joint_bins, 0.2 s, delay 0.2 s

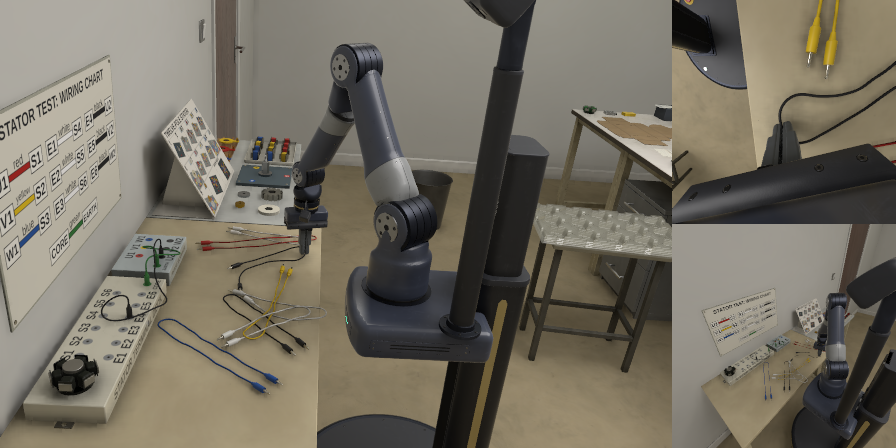R joints 50 38 111 0 31 -156, 283 -265 22, 0 1 -100, 96 27 0, 2. Torso joints 508. Base. Camera 274 1225 794, -4 -91 -42, -100 2 7

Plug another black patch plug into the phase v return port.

128 129 128 128 128 128 60 128 128 128 128
